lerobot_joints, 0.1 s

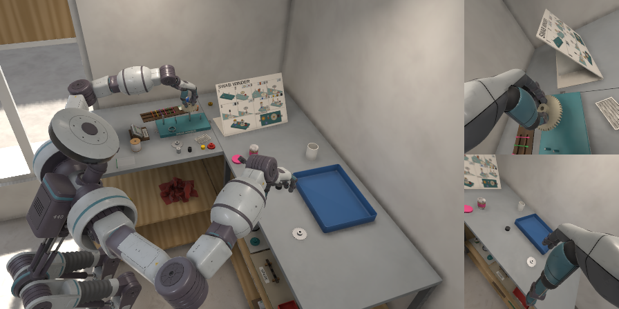R joints 36 109 20 108 99 -67 25, 662 -496 315, 0 0 -100, 100 0 0, 119, tips 21 -14 152, 30 130 154, 6 130 155. L joints 133 61 -86 91 69 -69 41, 878 418 150, 2 0 -100, -99 -13 -2, 18, tips 22 -38 153, 34 -77 154, 9 -75 154. Torso joints 265. Base. Camera -129 -1147 1387, 49 57 -66, 78 -63 4
{"right_j1.pos": 36.2, "right_j2.pos": 108.9, "right_j3.pos": 19.6, "right_j4.pos": 108.0, "right_j5.pos": 98.9, "right_j6.pos": -67.1, "right_j7.pos": 25.4, "right_grip.pos": 100, "right_thumb_x.pos": 21.3, "right_thumb_y.pos": -13.6, "right_thumb_z.pos": 151.9, "right_index_x.pos": 30.0, "right_index_y.pos": 129.6, "right_index_z.pos": 153.6, "right_middle_x.pos": 5.7, "right_middle_y.pos": 130.3, "right_middle_z.pos": 154.5, "left_j1.pos": 132.6, "left_j2.pos": 61.2, "left_j3.pos": -86.1, "left_j4.pos": 91.4, "left_j5.pos": 68.9, "left_j6.pos": -69.2, "left_j7.pos": 40.8, "left_grip.pos": 15, "left_thumb_x.pos": 21.5, "left_thumb_y.pos": -37.6, "left_thumb_z.pos": 152.8, "left_index_x.pos": 33.5, "left_index_y.pos": -77.3, "left_index_z.pos": 154.4, "left_middle_x.pos": 9.3, "left_middle_y.pos": -74.7, "left_middle_z.pos": 154.1, "t1.pos": 265.0, "forward.pos": 0.0, "left.pos": 0.0, "turn_left.pos": 0.0}

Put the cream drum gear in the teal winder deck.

{"right_j1.pos": 36.2, "right_j2.pos": 108.9, "right_j3.pos": 19.6, "right_j4.pos": 108.0, "right_j5.pos": 98.9, "right_j6.pos": -67.1, "right_j7.pos": 25.4, "right_grip.pos": 100, "right_thumb_x.pos": 21.2, "right_thumb_y.pos": -13.5, "right_thumb_z.pos": 151.9, "right_index_x.pos": 30.0, "right_index_y.pos": 129.5, "right_index_z.pos": 153.6, "right_middle_x.pos": 5.7, "right_middle_y.pos": 130.2, "right_middle_z.pos": 154.5, "left_j1.pos": 132.1, "left_j2.pos": 61.4, "left_j3.pos": -86.2, "left_j4.pos": 91.9, "left_j5.pos": 68.2, "left_j6.pos": -68.4, "left_j7.pos": 41.3, "left_grip.pos": 3, "left_thumb_x.pos": 22.5, "left_thumb_y.pos": -48.4, "left_thumb_z.pos": 150.0, "left_index_x.pos": 32.5, "left_index_y.pos": -70.7, "left_index_z.pos": 152.6, "left_middle_x.pos": 8.9, "left_middle_y.pos": -69.3, "left_middle_z.pos": 152.0, "t1.pos": 265.0, "forward.pos": 0.0, "left.pos": -0.1, "turn_left.pos": 0.0}
